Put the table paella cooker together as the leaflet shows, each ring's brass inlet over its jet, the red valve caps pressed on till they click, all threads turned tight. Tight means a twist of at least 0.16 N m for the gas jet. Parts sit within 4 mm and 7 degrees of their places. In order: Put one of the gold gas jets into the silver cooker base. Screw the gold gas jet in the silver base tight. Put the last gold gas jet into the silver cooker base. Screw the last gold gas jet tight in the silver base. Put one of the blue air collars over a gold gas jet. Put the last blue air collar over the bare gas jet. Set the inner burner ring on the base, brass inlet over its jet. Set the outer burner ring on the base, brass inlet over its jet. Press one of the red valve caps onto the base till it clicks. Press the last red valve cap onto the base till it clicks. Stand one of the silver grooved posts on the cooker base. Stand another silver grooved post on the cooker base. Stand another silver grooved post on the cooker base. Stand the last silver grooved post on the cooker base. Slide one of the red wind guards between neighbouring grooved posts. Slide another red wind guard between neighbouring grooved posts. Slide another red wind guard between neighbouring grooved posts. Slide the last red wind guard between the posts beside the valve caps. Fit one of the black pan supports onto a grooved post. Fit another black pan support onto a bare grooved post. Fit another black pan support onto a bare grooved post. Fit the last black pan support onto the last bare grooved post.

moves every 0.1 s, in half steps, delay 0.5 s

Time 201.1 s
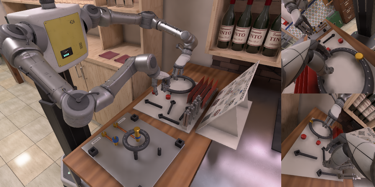C535 R520635447498600500575501566036t514523634i525576635m506576635r489543572e443594364 L553645504500600500559500581037t514477634i525424636m507424635r490456571e502569568

R527532560501494496500 L514514525r500500501
R515528529 L503514511502498499500
R503522511 L499510502
R498514499502500499500e504496509 L496506499
R497508497e507486504
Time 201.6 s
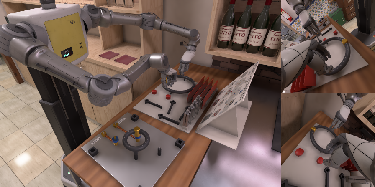C535 R533645477499600499567502574027t515529633i525573635m506573635r489543570e457594393 L566649524500600499552501585028t515471633i525427635m507427634r489456571e503571565

R499502498e508482502 L496500499
Re508486502
hold
hold
hold
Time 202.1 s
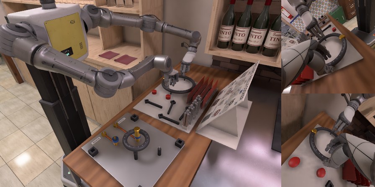C535 R537652485500600500565501576032t515527634i525575635m506575635r489543571e458594405 L568652528500600500551500586033t515474634i525425635m507425635r489456572e504573562

L494496498
hold
hold
L494496498
R494498498 L493496496
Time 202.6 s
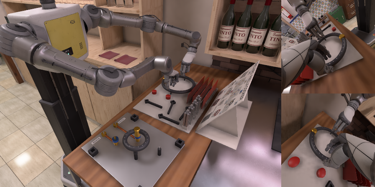C535 R538653485500600500565500576032t515527634i525575635m506575635r489543571e460592404 L568653528500600500551500586033t515474634i525425635m507425635r489456572e504573561

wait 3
R497510497 L494510498
R495522496 L492522498
R495528496 L492528498
R497524497 L496524499
R496518499e501500513 L496516499
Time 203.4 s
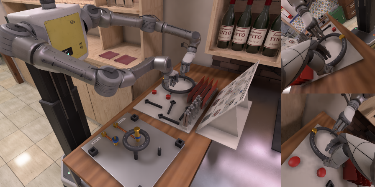C535 R537653485500600500565500576032t515527634i525575635m506575635r489543571e459592403 L568653528500600500551500586033t515474634i525425635m507425635r489456572e503573562

R494512498e504492507 L494510498
R497504497e507486504 L496504501
R497502497e507486504
L496498499
hold
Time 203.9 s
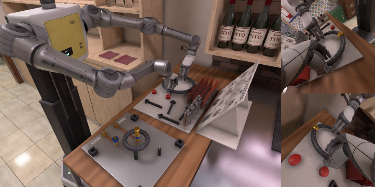C535 R537658485500600500565500576032t515527634i525575635m506575635r489543571e458594405 L568659528500600500551500586033t515474634i525425635m507425635r489456572e504576559

hold
hold
L494496498e512494480
Le514482479
Le517474476
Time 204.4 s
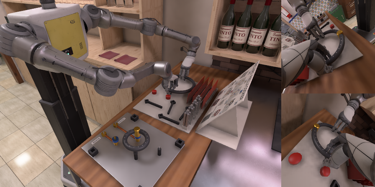C535 R537660485500600500565500576032t515527634i525575635m506575635r489543571e459592404 L568660528500600500551500586033t515474634i525425635m507425635r489456572e504578558

Le518474472
Le520476466
Le519480464
Le517486463
Le514490465
hold
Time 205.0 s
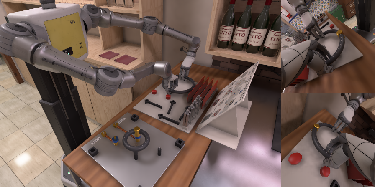C535 R537660485500600500565500576032t515527634i525575635m506575635r489543571e459592404 L568661528500600500551500586033t515474634i525425635m507425635r489456572e505574557

hold
hold
Rt500502500i500497500m500497500 Lt500497500i500503500m500503500
Rt501504500i500496500m500495500 Lt501495500i500505500m500505500
Ri500495500
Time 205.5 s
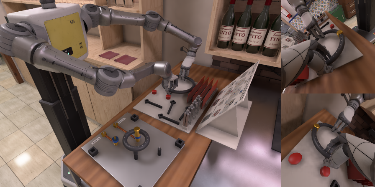C535 R537660485500600500565500576032t515527634i525575635m506575635r489543571e459592404 L568661528500600500551500586033t515474634i525425635m507425635r489456572e509567552

Rt501503500i501500500m500495500 Lt501496500i500505500m500505500
Rt500503500i500501500m501500500 Lt500497500i500505500m500505500
Lt500497500i500501500m500505500
Rt500503501m500501500 Lt500497501i500499500m500499500
Rt500503501 Lt500501500i500502499m500501499
Rt501504500 Lt500495498i499506498m500505498r500500499
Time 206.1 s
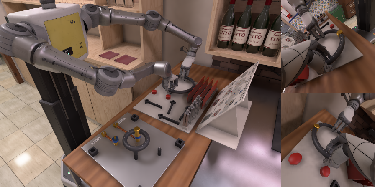C535 R537660485500600500565500576026t515530634i525572636m506572635r489543571e459592404 L568660528500600500551500586024t515469634i526429635m507429635r489456572e509566552

Rt501506500 Lt501487496i499510498m499509497r500500497
Rt501505500 Lt502481494i498512497m499511496
Rt500502499i500498499m500498499 Lt501482494r500500497
Rt501509497i499494499m500494498r500500498 Lt501482494r500500497
Rt501516494i499491498m500491497r500500497 Lt501482494r500500497
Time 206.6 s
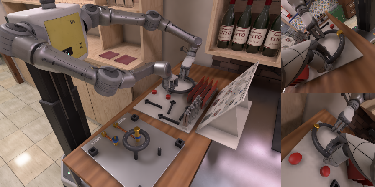C535 R537660485500600500565500576023t516534635i526574636m507572636r489543571e459592404 L568660528500600500551500586020t516467635i526430636m507431635r489456572e509566552

Rt502519493i499490498m500490497r500500497 Lt501483494r500500497
Rt502519493r500500497 Lt501483494r500499497
Rt502519493r500500497 Lt501483494r500499497
Rt502519493m499491496r500500497 Lt501483494r500499497
Rt502519493r500500497 Lt501483494r500499497
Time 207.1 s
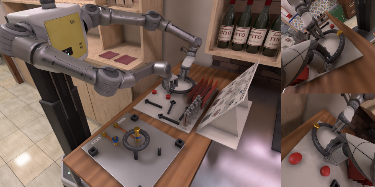C535 R537660485500600500565500576018t516538634i525573635m507571635r489543571e459592404 L568661527500600500551500586016t516465634i525432635m507434635r489456567e509566551

R496486499t501519493r500501497 L494484498t501483494
R496466499t501519493r500501497 L494466498t501483494r500499499
R496446499t501518493i499490497 L494446498t501483494e498478520
R494434498t501518493r500501498 L492432498t500483494e494478529
R491430489t501518493 L488428490t500482494e494470527
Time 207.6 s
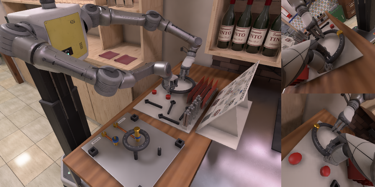C535 R537660485500600500565500576016t517539634i526572635m507570635r489543566e459592404 L568661528500600500551500586016t516465634i525432635m507434635r489455562e509566551

R484430475t501519493r500501499 L481428478t500482494
R477440456500498500500t501518493r499502499 L474438459500496500500t500482494
R469452435500496500500t501518493 L463450440t500482494
R461470418500494500500t501518493 L453466424498494499500t500482494
R455482408499494502500t501518493e473486411 L446478414498494499500t500482494e499476504
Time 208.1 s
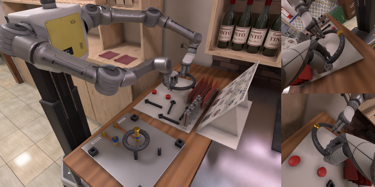C535 R537652485500600500565500576016t517539634i526571635m507570635r489545562e461588401 L568653528500600500551500586016t516465634i525433635m507434635r489454560e508561558

R453490403499492502500t501518494e469486412 L442486411498492501500t500482494e504480495
R453492401499492502500t501518494e463486412 L442490411499494502500t500482494e506484487
R453494401499492502500t501518494e458488415 L443492409500494500500t500482494e509488484
R453494401499494502500t501518493e455486418 L443492409498492499500t500483494e510488478
R453494401499494502500t501518493e452482422 L441492408498492499500t500483494e512488474
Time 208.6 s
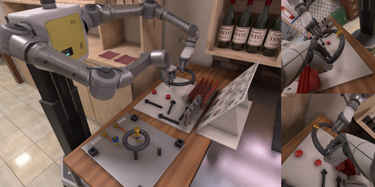C535 R532639473501600500563499578016t517539634i526572635m507571635r489547560e459584385 L561640516500600500549499587016t516465634i525433635m507434635r489454560e505550566

R453494401499494502500t501518493e449480425 L440492410498494499500t500483494e516490467
R453492401500492500500t501518493e447476429 L443492409500494500500t499483494e517488461
R453494401500492500500t501518493 L443492409500492500500t499483494e519488454
R455494402499492502500t501518493 L443492409500492500500t499483494e522486446
R455494404499494502500t501518493 L443492409498494499500t499483494e521484440
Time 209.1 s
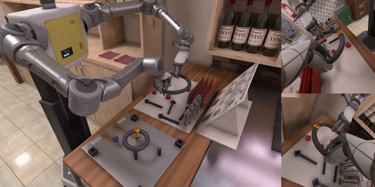C535 R521638448501600500558500581016t517539634i526572635m507571635r488547560e448581361 L548638494500600500543500590016t516465634i525433635m507434635r489454560e505544565

R455494404499494502500t501518493 L441492408498494499500t499483494e519476435
R453494401499494502500t501518494 L441492408498494499500t499483495e520476423
R453492401499492502500t501518494 L441490408500492500500t499483495
R455492402499492502500t501518494 L441492408500492500500t499483494
R455494404499494502500t501518493 L440494410501494498500t499483494e507456388
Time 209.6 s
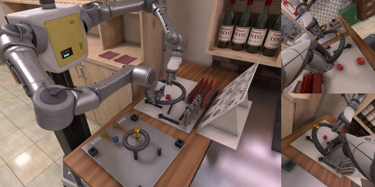C535 R510637424501600500553499585016t517539634i526572635m507571635r488547560e433576342 L534637471500600501537499593016t516465634i525433635m507434635r489454560e509539556

R455492404500494500500t501518493 L443492409499494498500t499483494e497442366
R454494406500494500500t501518493 L441492408498494499500t499483494e482432345
R455492404499492502500t501518493 L441492408498492499500t499483494
R454492406499492502500t501518493 L442492411501492498500t499483494
R456492406499494502500t501518494 L444492413501494498500t499482494
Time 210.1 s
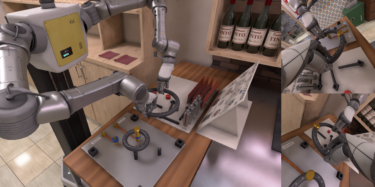C535 R499636399500600500548500588016t517539634i526572635m507571635r488547560e416568329 L520636447499600500532500595016t516465634i525433635m507434635r489454560e513530536

R457494409498494501500t501518494 L446494414501494498500t498483495i499510497
R459496411498494501500t501518494e465484490 L447496416501494498500t498483494
R464508423498494501500t501518493e471494494 L452508426500494500500t498483494
R471526442500496500500t501518493e488508499 L461526445498494499500t498483494
R481536463500496500500t501518493 L476536466t498483494
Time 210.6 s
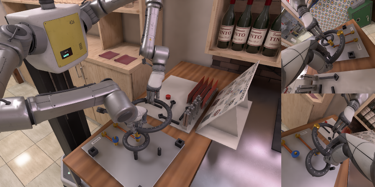C535 R488635374500600501542499591016t517539634i526572635m507571635r488547560e400563322 L506635424499600500526500597016t516465634i525433635m507434635r489454560e507513498

R492532485t501518493 L489532487t498483494
R499520498498500501500t501518493 L498522499t498483494
R499510504t501518493m499491497 L501510504t498483494
Rt501518493 L498504506t498483494
R497498503t501518494 L497500503t498483494
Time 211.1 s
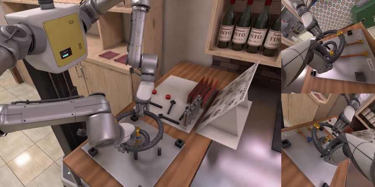C535 R479637353501600500538499592016t517539634i526572635m507571635r488547560e389560319 L494637403499600500521500598016t516465634i526433636m507434635r489454560e493510470

Rt501518494 Lt498483494
Rt501518493 Lt498483495
Rt501518493 Lt498483495
Rt501518493 Lt498483494
Rt500518493 Lt498483494
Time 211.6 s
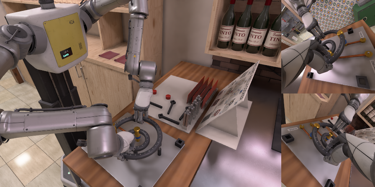C535 R478643351500600500537500593016t517539634i526572635m507571635r488547560e389563319 L493643401500600500520500598016t516465634i526433636m507434635r489454560e491515465

Rt500518493 Lt498483494
Rt500518493 Lt497483494
R499494504t500518493 L498496506t497483494
R500494506t500518493 L500496508t497483494
Rt500518494 Lt497483494
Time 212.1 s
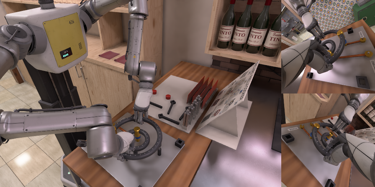C535 R478644351500600500537500593016t517539634i526572635m507571635r488547560e389563319 L493643401500600500521500598016t516466634i526433635m507434635r489454560e491515464

Rt500518494 Lt497483494
Rt500518493 Lt497483494
Rt500518493 Lt497483494
R498498501t500518493 L497498503t497483494
R498500501498500499500t500518493 L498502501t497483494
R498502501t500517493 L498506501t497483494
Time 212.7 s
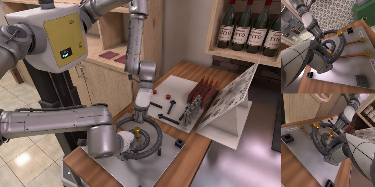C535 R478643351500600500537500593016t517539634i526572635m507571635r488547560e390563319 L493643401500600500521500598016t516465634i526433636m507434635r489454560e492515465

R498504501t500518493 L498508501t497483494
R498504501498500499500t500518493 L498508499498500499500t497483495
R500502500t500518494 L498508499t497483495
R499504502t500518494 L498506501498498499500t497483494
R499506502t500518494 L497508503t497483494
R497506503t500518493 L497508503t497483494
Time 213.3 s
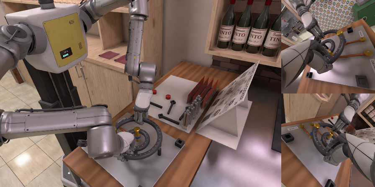C535 R478645351500600499537501593016t517539634i526572635m507571635r488547560e390564319 L493645401500600500521500598016t516465634i526433635m507434635r489454560e492516464

R497506503t500518493 L497508503t497483494
R498506501t500518493 L497506503t497483495
R499506502t500518493 L498506501t497483495
R499506502t499517493 L498506501t497483495
R497506503t499517493 L497508503t497482494m500508497
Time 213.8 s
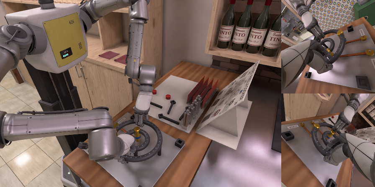C535 R478647350500600499537501593016t517539634i526572635m507571635r488547560e390565320 L493648401500600499520501598016t516466634i526433635m507434635r489454560e491519463

R497504503t499517494 L499506504t497482494
Rt499518494 Lt497482494
Rt499518494m500491497 Lt496483495i499509497
Rt499518494 L498496501t495487496i499508497m499506498
Rt500519493 Lt495488496
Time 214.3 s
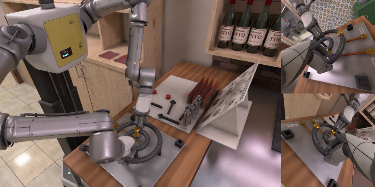C535 R478650350500600499537501593016t517539634i526572635m507570635r488547560e390567320 L493651400500600499520501598016t516467634i525434635m507435635r489454560e491521462

R497498503t500510497i499495499m500496499 L497496503t497494498i499503499m500502499
Rt500501500i500500501m499500500 Lt500500499i500499500m501499500
Rt500499500i500501500m500501500
Lt500501500i500499500m500499500
Rt500500499i500501499m500501499 Li500499500m500499500
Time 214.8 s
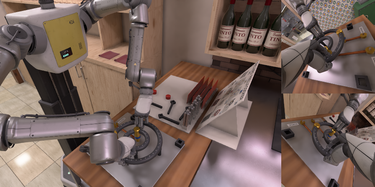C535 R478651350500600499537501593016t516538634i526571635m507570635r488547560e390567320 L493652401500600499520501598006t517461633i525438634m507439634r489454560e492522461

Rt500499500m500501500 Lt500501500i500498500m500498500
Rt499495500i500505500m500505500 Lt499505500i500494500m500493500
Rt498490500i500506500m500505500r500498505 Lt498511501i500491501m500486501r500502505
Rt499492500r500499505 Li500492501m499485501r500503507
Ri500501500m500501500r500499506 Lt499507501i501494501m499486501r500502507
Ri500499501m500500501r501499506 Lt500502501i501495501m500488502r500500506
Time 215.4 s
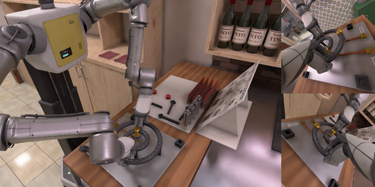C535 R478651350500600499537501593020t516536634i526573635m507572635r488547560e390567320 L493652401500600499520501598010t517462633i525436634m507438634r489454560e492522461

Ri500498501 Li501495501m500489502r500500504
R499488502i500497500r500499504 L497488497m500489502
R499472502m500501500r500499502 L495472496i500496500
R498454501 L495456496m501490502
R498448501m500500499 L496448499m501493502
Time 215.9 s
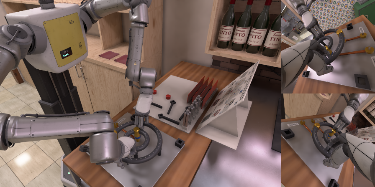C535 R478651351500600499537501593034t515527634i526579635m507575635r488546565e391567320 L493652401500600499519501598030t515473634i525428635m506428633r489457567e492522462

R498452501m500499500 L498452501i500501500m501501501
R498466506 L499464504i500502500m500507500
R501478504 L499480504i500502500m500508499
R501488502e510492501 L499490502
R499494502 L499494502i500501500
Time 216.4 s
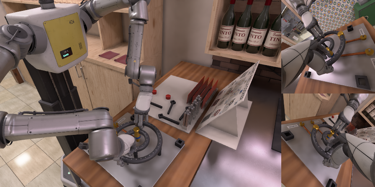C535 R478646350500600499537501593033t515527634i526576635m507576636r489544571e390565320 L493647401500600498519501598037t515474634i526423636m506418635r489457571e491518463

R498496501 L499494502m500501500
R497496503
L497496503
hold
hold
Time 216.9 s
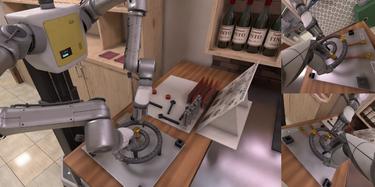C535 R478639351500600499537501593033t515527634i526576635m507575635r489543571e389561319 L493640401500600499520501598034t515474634i526424636m507424636r489457571e490512465

hold
hold
B500499500
B498492495
B496479487
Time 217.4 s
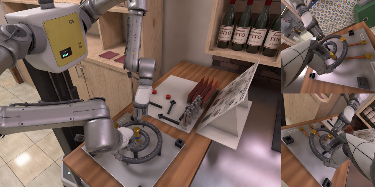C535 R478638350500600499537501593033t515527634i526576635m507575635r489543571e389560319 L493639401500600499520501598033t515474634i526425636m507425635r489457571e490512465

B493465480
B490456475
B489454473
B491459475
B494471482
B497486491
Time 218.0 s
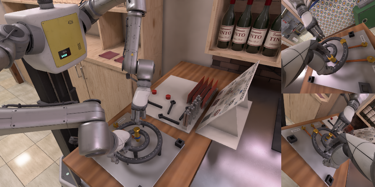C535 R473638345500600498539502592033t515527634i526576635m507575635r489543571e384560316 L489639395500600498522502598033t515474634i526425636m507425635r489457571e488512460

hold
hold
hold
R491500493500500500500
R490500493
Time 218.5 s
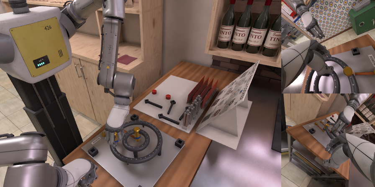C535 R448639319501600499547500588032t515527634i526576635m507575635r489543571e359560299 L468639368501600500530500595033t515473634i526425636m507425635r489457571e474512435

hold
hold
hold
hold
hold
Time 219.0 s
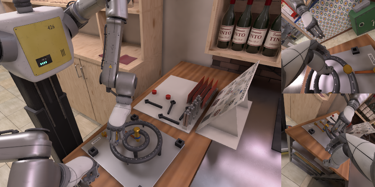C535 R450638321500600498547501588032t515527634i526576635m507575635r489543571e358560298 L470639369500600499530501595033t515473634i526425636m507425635r489457571e474512434

R489490503500510500500 L504486514500506500500t500503500i500497500m500498500
R482482505500522500500 L517476534500512500500m500497500
R476470512500534500500 L535480566500524500500
R470462517500544500500 L548494593499536502500
R464456517500552500500 L566504610499542502500e652656747
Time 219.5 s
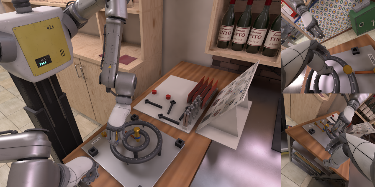C535 R450638321500600498546501589032t515527634i526576635m507575635r489543571e358560298 L470639369500600499530501596033t515474634i526425636m507425635r489457571e474512434

R460454518501558498500 L586506622498544499500e606668734
R456452517501560498500 L580508627500546500500
R452452514501560498500 L571508622502548501500
R453456512502558499500 L568514619502548501500e506572595
R459460511502554499500 L570522618501546502500e501552569
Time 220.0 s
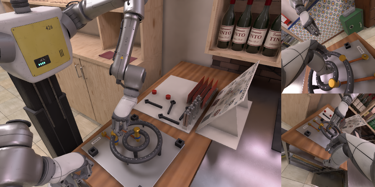C535 R444632322499600499568502573032t515527634i526576635m507575635r489543571e349554298 L477636382500600499548501588039t514476634i526422636m507422636r489457571e491516455

R470468510501544498500 L572530618501546502500e496542551
R479474509501534498500 L574532619502546501500
R486482506500524500500 L572530618502548501500e496530528
R490488506500514500500 L572528618504548501500e495526517
R493494504500508500500 L570528618504546501500e498524508
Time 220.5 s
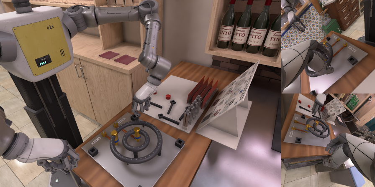C535 R434620326500600500595500530032t515527634i526576635m507575635r489543571e330542300 L497639413501600499579500562039t514476634i526422636m507422636r489457571e505545500

L570530618502546499500e499522502
R495500503500502500500 L567532615502546499500e497526503
L565524608502542499500e499524498
R498498501 L553524590502536499500e498520493
L540522570502528499500
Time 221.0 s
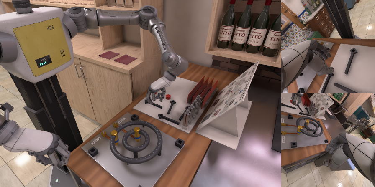C535 R430615327500600500600500507032t515527634i526576635m507575635r489543571e322539303 L515647443499600499597501525039t514476634i526422636m507422636r489457571e504554511

L523518542502518499500
L510516524502510499500
L504512509
L501508504
hold
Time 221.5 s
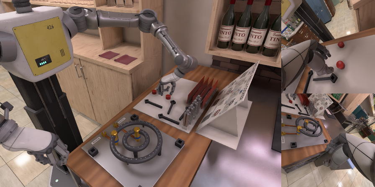C535 R429615327500600500600500505032t515527634i526576635m507575635r489543571e321538303 L531654468499600499600500490039t514476634i526422636m507422636r489457571e503558513

hold
hold
L498498501
hold
L496500499
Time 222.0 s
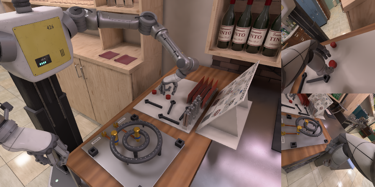C535 R429615327500600500600500505032t515527634i526576635m507575635r489543571e321538303 L534657473500600500599500484039t514476634i526422636m507422636r489457571e503561512

R496500499
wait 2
R499498504
hold
L499506502
L499522502
L499528502
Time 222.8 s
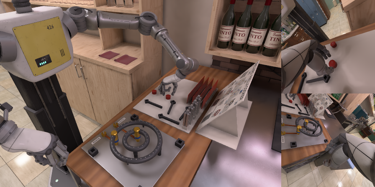C535 R429615327500600500600500505032t515527634i526576635m507575635r489543571e321538303 L534658472500600500599500484039t514476634i526422636m507422636r489457571e503562512

L499524502
L498516501
R498498501 L497510503
hold
hold
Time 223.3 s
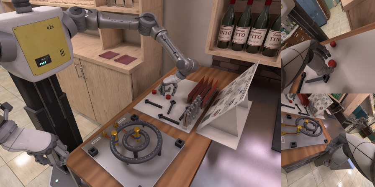C535 R429615327500600500600500505032t515527634i526576635m507575635r489543571e321538303 L534659473500600500599500484039t514476634i526422636m507422636r489457571e503563511

hold
Lt501495500i500504500m500504500
Lt501494500i500505500m500505500
Lt501494500i500506500m500505500
Lt501495500i500506500m500506500
